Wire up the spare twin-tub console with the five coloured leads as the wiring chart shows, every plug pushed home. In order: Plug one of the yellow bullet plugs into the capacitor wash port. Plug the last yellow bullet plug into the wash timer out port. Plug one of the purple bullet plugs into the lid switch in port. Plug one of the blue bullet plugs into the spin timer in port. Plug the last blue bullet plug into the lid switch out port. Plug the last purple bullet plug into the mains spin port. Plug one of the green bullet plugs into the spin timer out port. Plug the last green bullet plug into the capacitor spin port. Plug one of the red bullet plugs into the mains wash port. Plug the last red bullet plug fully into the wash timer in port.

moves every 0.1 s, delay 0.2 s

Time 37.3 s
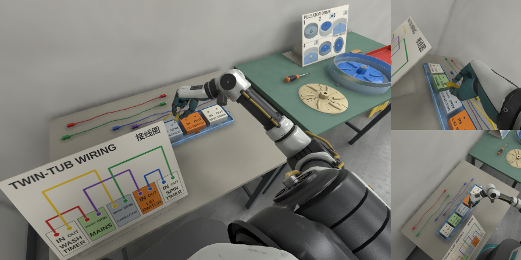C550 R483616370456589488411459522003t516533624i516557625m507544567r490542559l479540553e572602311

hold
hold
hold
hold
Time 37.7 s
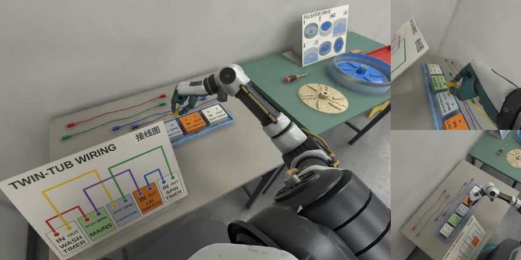C550 R483615371456589488411459520003t516533624i516558626m507544567r490542559l479540553e571602312

hold
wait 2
B499499503
B497496511
R500498498 B494490523
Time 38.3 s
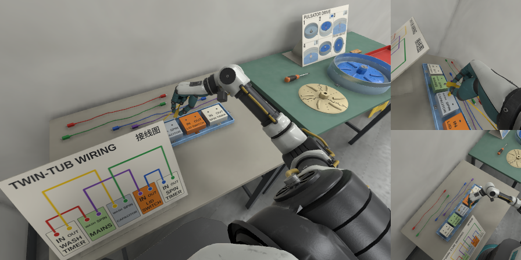C550 R483615371456589488411459520003t516533624i516558626m507544567r490542559l479540553e571602312

B491485535
B488480546
B486476556
B484472565
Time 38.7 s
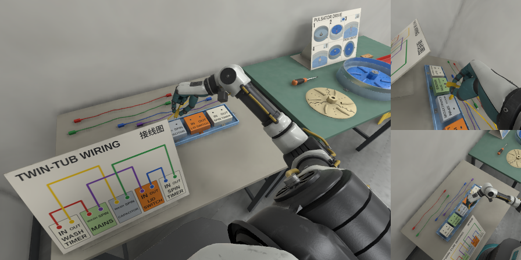C550 R484615371456589488411459520003t516533624i516558626m507544567r490542559l479540553e573602313

B483470571
B482468577
B481467580
B481466580
